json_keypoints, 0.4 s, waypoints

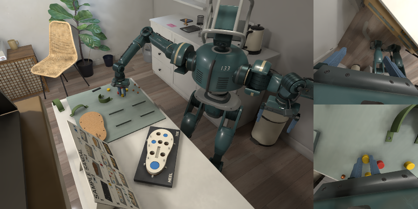R 223 -579 30, 0 0 -100, 41 -91 0, 22. L 258 343 252, 0 0 -100, 0 -100 0, 110. Base. Camera 1044 278 876, -64 -44 -63, -55 83 -2
{"right": {"points": [222.5, -579.5, 150.1, 214.5, -560.4, 30.1, 231.3, -598.3, 30.1]}, "left": {"points": [257.6, 342.6, 372.0, 258.1, 277.8, 251.9, 258.0, 407.8, 252.1]}, "base": [0.0, 0.0, 0.000]}

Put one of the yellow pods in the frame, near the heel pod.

{"right": {"points": [227.5, -572.0, 167.1, 220.1, -554.4, 47.1, 235.6, -589.3, 47.2]}, "base": [-0.1, -0.2, 0.000]}
